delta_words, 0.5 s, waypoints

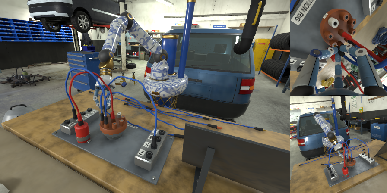R -177 291 541, 5 84 -54, -15 -53 -84, 9, tips 0 -10 144, 14 5 145, -12 5 145. Base. Camera 432, 1 39 92, 100 -3 0

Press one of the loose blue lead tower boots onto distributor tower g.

R left 3 down 9 near 5 close 9t501501500i478497488m520497489
